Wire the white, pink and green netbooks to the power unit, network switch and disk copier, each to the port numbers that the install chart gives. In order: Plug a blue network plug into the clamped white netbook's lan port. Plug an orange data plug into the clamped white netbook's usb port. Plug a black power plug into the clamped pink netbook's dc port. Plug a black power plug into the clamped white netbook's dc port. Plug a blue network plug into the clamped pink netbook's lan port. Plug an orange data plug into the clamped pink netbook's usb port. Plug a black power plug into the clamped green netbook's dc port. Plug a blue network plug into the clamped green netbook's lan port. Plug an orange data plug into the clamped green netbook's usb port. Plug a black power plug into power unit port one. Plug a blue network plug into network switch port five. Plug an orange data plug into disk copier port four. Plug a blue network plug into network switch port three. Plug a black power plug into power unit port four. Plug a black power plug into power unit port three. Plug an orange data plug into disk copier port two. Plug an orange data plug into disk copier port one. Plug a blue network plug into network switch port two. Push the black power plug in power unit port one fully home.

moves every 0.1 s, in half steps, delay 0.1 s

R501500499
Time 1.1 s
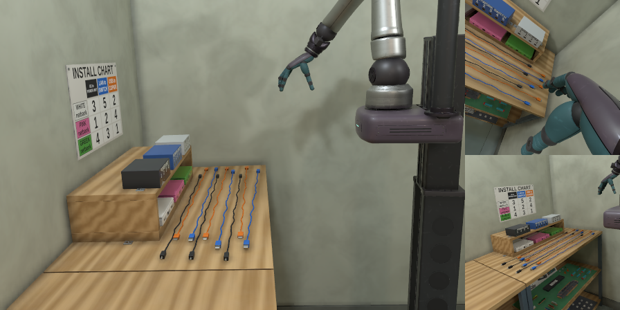C512 R565526673500600500402500522096t515488623i521606624m504606625r487607622l472604602e621426603

E510505
E536517
E567533
E591544
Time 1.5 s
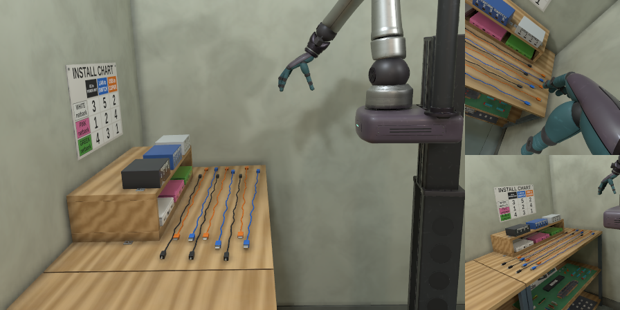C512 R565526673500600500402500522096t515488623i521606624m504606625r487607622l472604602e621426603

E595546
E575536
hold
hold
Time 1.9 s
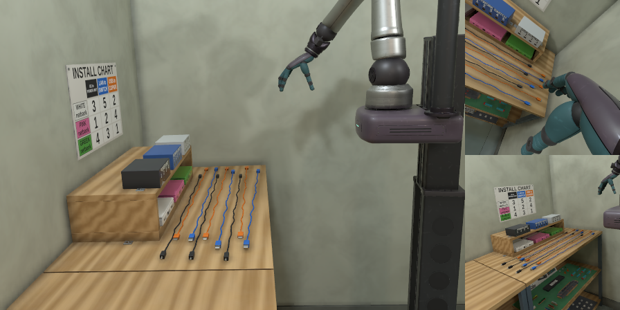C512 R565526673500600500402500522096t515488623i521606624m504606625r487607622l472604602e621426603

hold
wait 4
Rm500499500
Ri498500500m500485500r500492501l500499501
Ri496500500m500453485r500462496l502480507
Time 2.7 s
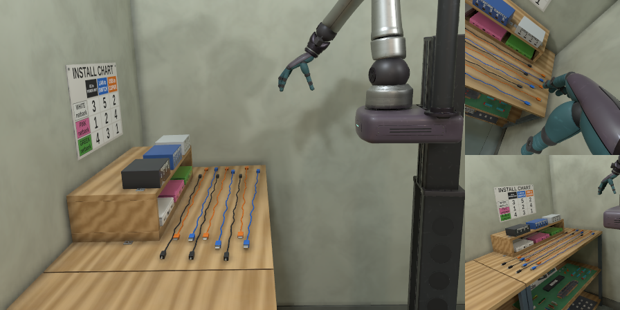C512 R565526673500600500402500522096t515488623i521606624m504606625r487607622l472604602e621426603

Ri495500500m501445465r502437471l505448498
Rm502459453r502447450l507438471
Ri498500500m502483464r502474452l505459452
Rm501495483r501496473l502486462
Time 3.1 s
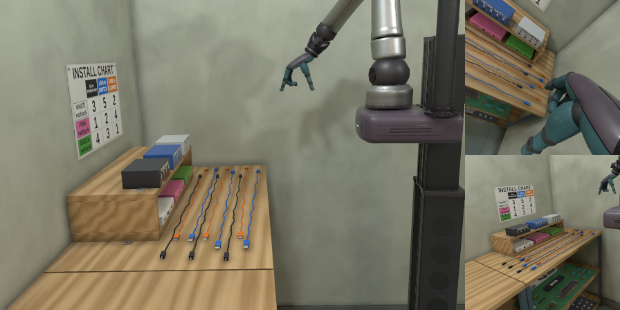C512 R565526673500600500402500522073t515488623i516604624m505549592r489544594l477552599e621426603

Rl500500483
Rm500499499
R500498500t500511501i500489501r500500499l501501498
R500496500r500500499
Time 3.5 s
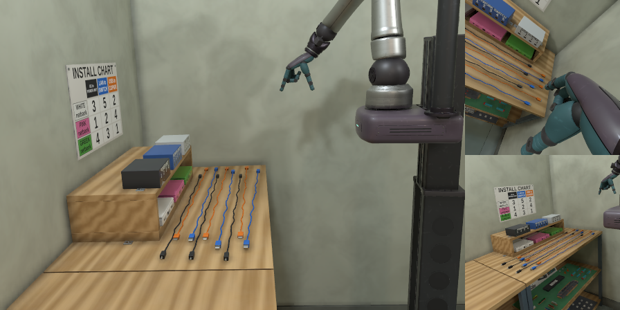C512 R565526673500600500402500522072t515488623i515605624m506544575r490540567l478538561e621426603

Rt500513501i500487500
R502496499t500510497i499487489l500500499
Rt500511490i500486484
Rt501513483i501489485
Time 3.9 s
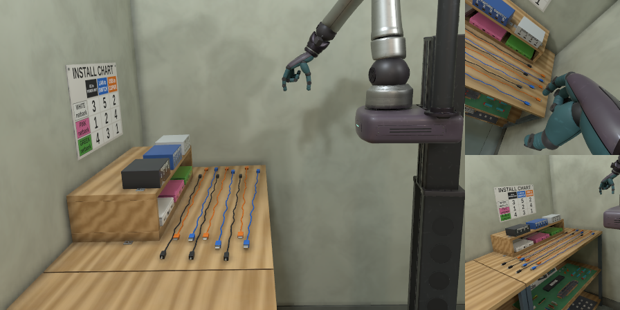C512 R565525673500600500402500522047t515503624i515587623m506543575r490540566l479539560e621426603

Ri502490492
Rt501511491i502490497
Rt501510497i501494499
Rt501510499i500495500 B507497504
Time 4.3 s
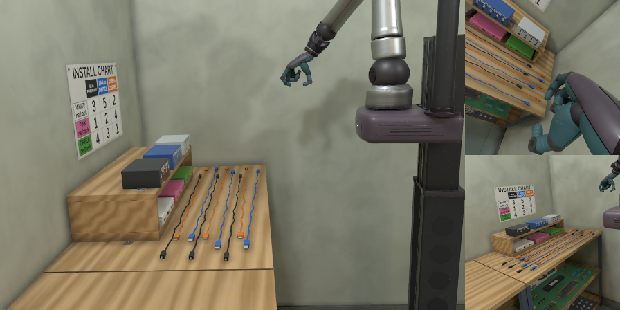C512 R565525674500600500402500522026t516517608i517572608m506543575r490540566l479539560e621426603

Ri500498500 B519491512
Rt500507497i502489496m500500498r500500498l500500498 B535485522
Rt500500499i500497500m500501500r500500499l501500500 B547480529
Rt500500501r500500501l500500501 B554477534
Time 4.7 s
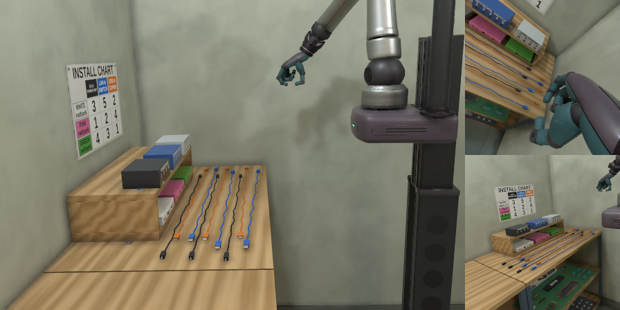C512 R557525675500600500402499519012t517528606i518566607m506543574r490540566l479539559e615426607

Rt500502500i500497500m500501500r500500501l500500501 B555476534
Rt501514494i502486493m500500497r500501498l500500498 B550478532
Rt500500501i500502500m500499500r500501500l501500500 B541482526
Rt500496502r500500501 B528488519
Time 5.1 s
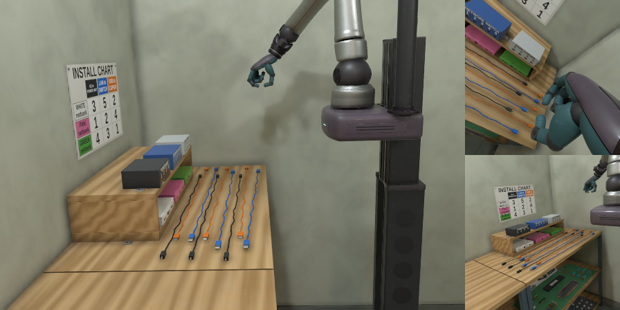C512 R528525682500600500400500509004t517532605i519559605m506544573r490540565l479539559e593426618

Rm500500502l500500501 B514495509
hold
hold
Ri500500501
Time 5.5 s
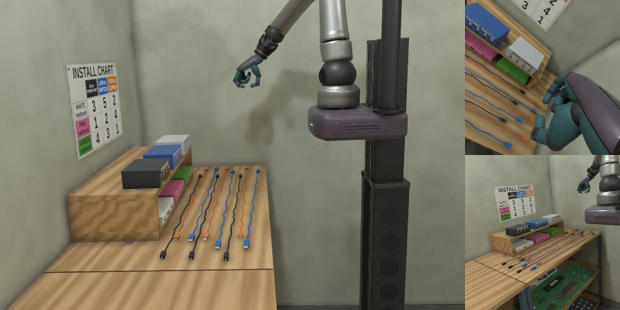C512 R518525682500600500400500506011t517529607i518566607m506543574r490540566l479539560e585426621

hold
hold
hold
hold
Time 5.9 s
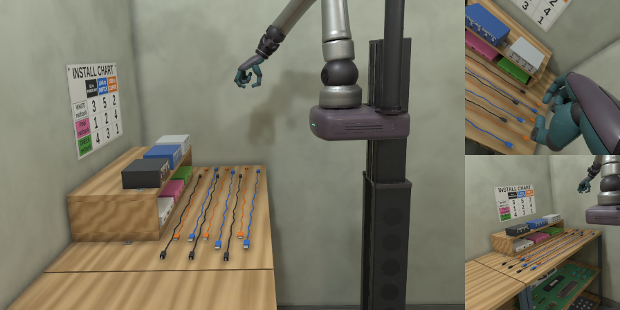C512 R519525682500600500400500506011t518528607i518566608m506544574r490540566l479539559e585426621

hold
R502500500
R500506498500502498500
R497518496499504496500
R493532495499506492500
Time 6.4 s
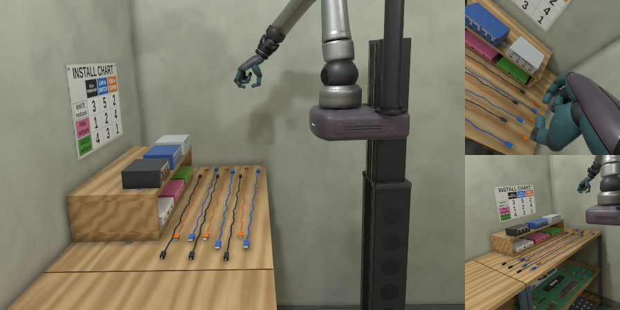C512 R519526682501600500400501506011t518528607i518566608m506544574r490540566l479539559e585426621

R491548491500508488500
R488564488502510486500
R487578482503512483500e466508526
R484588478507514481500e453512525
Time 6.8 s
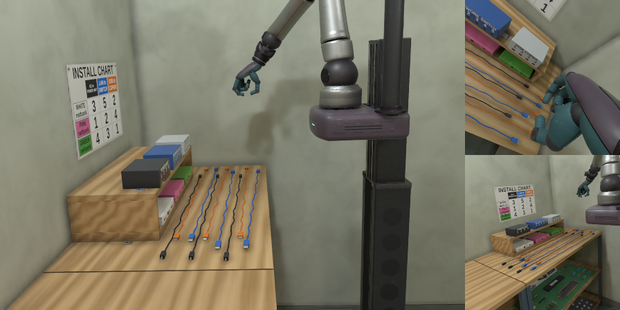C512 R517534681507600500401507511011t518528607i518566608m506544574r490540566l479539559e583427625

R482596472509514480500e443514525
R481600469513512480500
R480600465517510481500
R477596459522506484500
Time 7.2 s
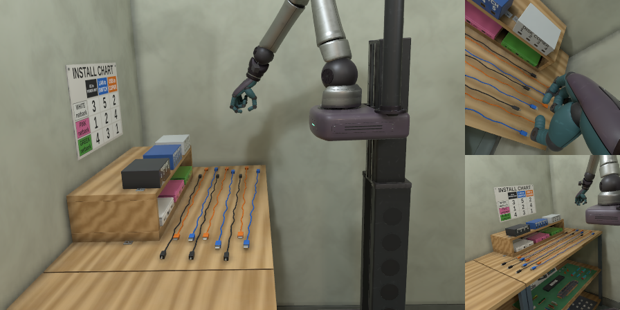C512 R515550676519598504404518520011t518528607i518566608m506544574r490540566l479539559e574429629

R477592453525502490500
R474584449526500496500
R473578445526496500500e411530487
R473568441525492504500e409532474
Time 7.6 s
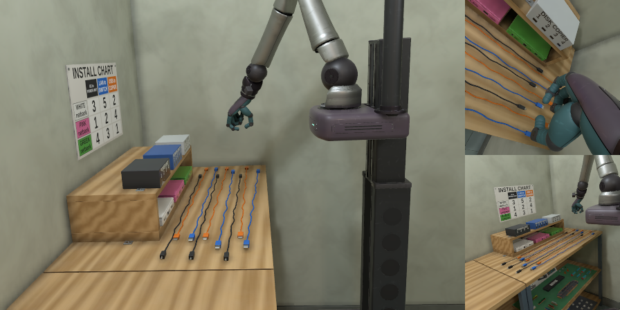C512 R510566669525595516405521524011t518528607i518566608m506544574r490540566l479539559e561433631

R470558436524486508500e411532463
R470546434520484513500e418532456
R473538433517482516500e428532452
R476530435513482516500e435530449
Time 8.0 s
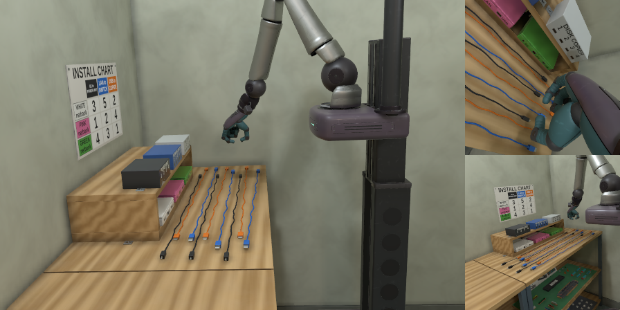C512 R505576659519593531403513519011t518528607i518566608m506544574r490540566l479539559e546439626

R480524438509482517500e446528452
R483518444506484513500e455526454
R489514453504486512500e466522463
R490510463502488510500e475516469
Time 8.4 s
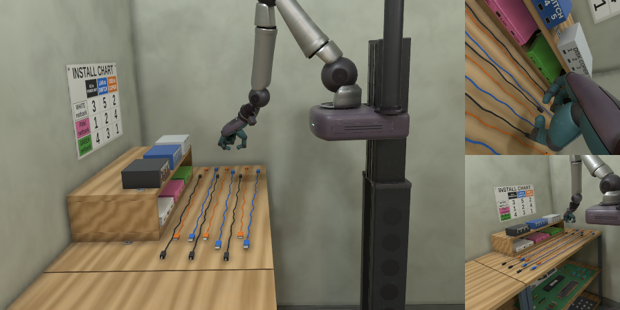C512 R501580649507593537401504510011t518528607i518566608m506544574r490540566l479539559e536443617

R496506476
R498502486
R501500496
hold
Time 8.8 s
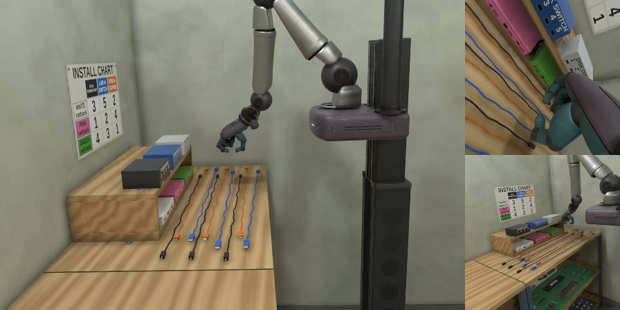C512 R499581645502593537400500506011t518528607i518566608m506544574r490540566l479539559e533445613

hold
hold
hold
R504498501
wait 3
R498502514502500500500
R494506529
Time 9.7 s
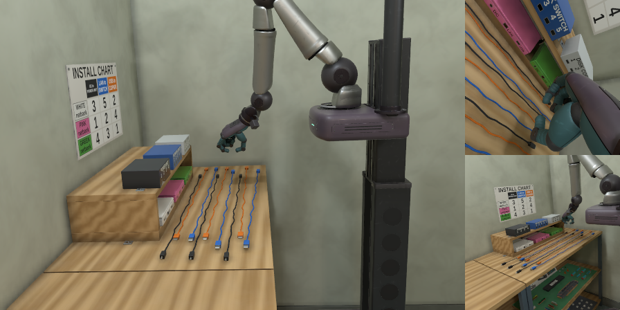C512 R500581645502593537400500506011t518528607i518566608m506544574r490540566l479539559e533445613

R490512552506500501500
R484518569506500501500
R479522588508498501500
R475526603510498498500
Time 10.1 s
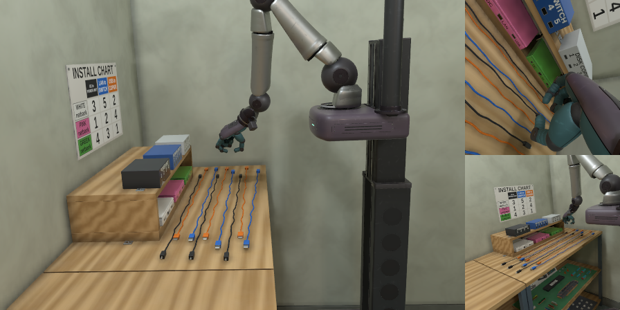C512 R498583652502592540400500506011t518528607i518566608m506544574r490540566l479539559e531448617

R473528613510500500500
R472530620512500500500
R470530622512500500500
R470530622512500500500
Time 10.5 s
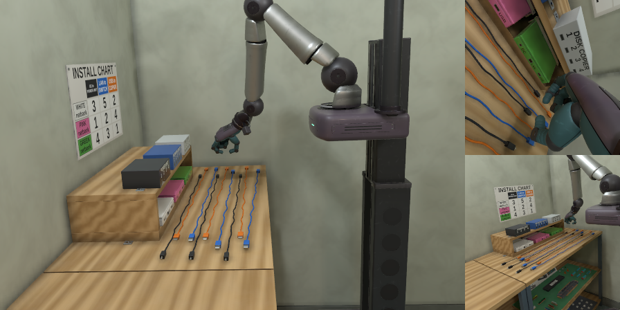C512 R493587670503589545400500505011t518528607i518566608m506544574r490540566l479539559e527455627

R470530620512500500500
R470530620512500500500
R470532620512500500500
R470532620512500500500
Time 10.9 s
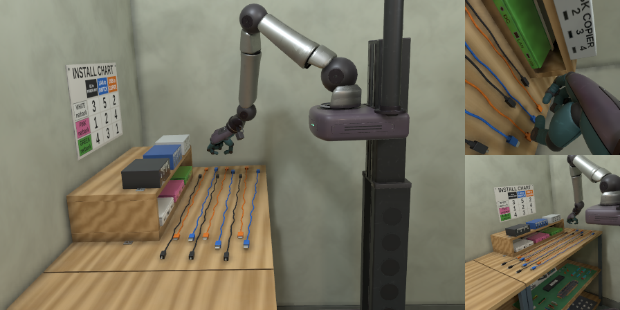C512 R488593691503586551400500505011t518528607i518566608m506544574r490540566l479539559e523464637

R473540611510500500500
R477546601508500501500
R482552580506498501500
R485550563
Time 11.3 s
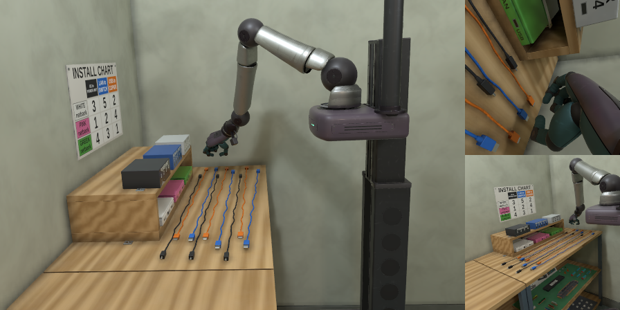C512 R482599711503583556400501505011t518528607i518566608m506544574r490540566l479539559e522475647

R490540542
R494528529502500502500
hold
hold
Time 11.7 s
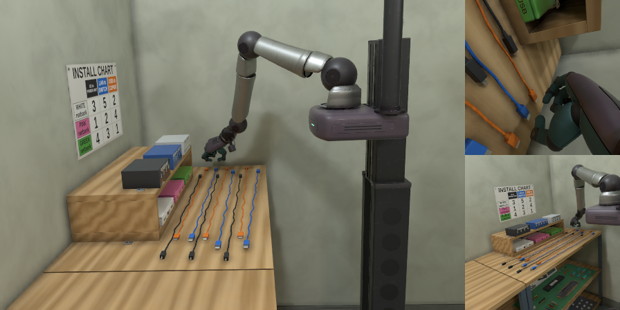C512 R480607720503582557400500505011t518528607i518566608m506544574r490540566l479539559e522484654

R500500500
hold
hold
hold
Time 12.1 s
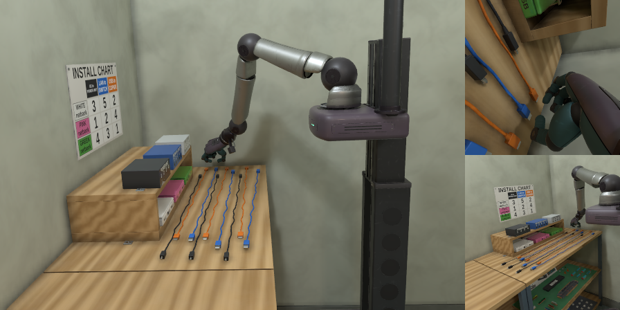C512 R480608721503582557400500505011t518528607i518566608m506544574r490540566l479539559e521486654

hold
hold
R502496498
hold
hold
R502498498
R502498498
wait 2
R508498497500500498500t498490500i498511499
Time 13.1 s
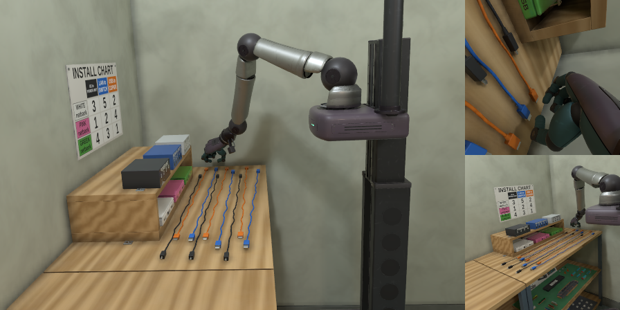C512 R480607720503582557400500505011t518528607i518566608m506544574r490540566l479539559e521486654

R516498498497500496500t497482509i497521512
R522496497497502494500t498480516i497522518
R522496497495502495500t501484515i499514514
R522496497495502493500t501492508
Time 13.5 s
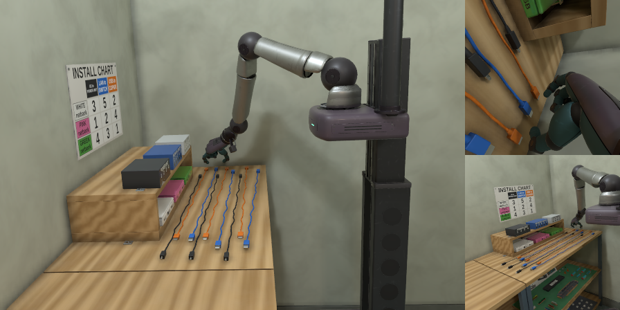C512 R482607720505582556400502505042t515509619i514589624m506544574r490540566l479539559e522485654

R522498497t500498503
R522498497497500492500t500499501
R522498497497500494500
R522496497497500492500t499499500
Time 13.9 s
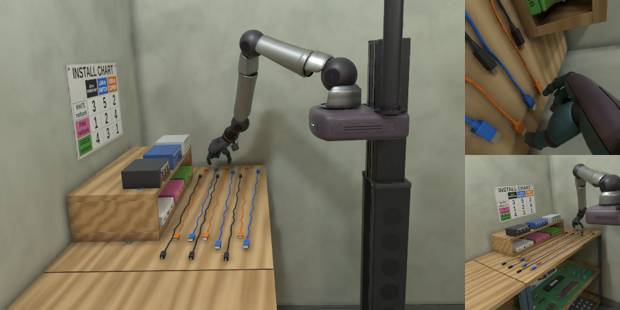C512 R485607720508583555400506506047t516504625i515590625m506544574r490540566l479539559e523483655

R524496496497500494500
R522498497495502493500
R522498497
R522498497495502495500
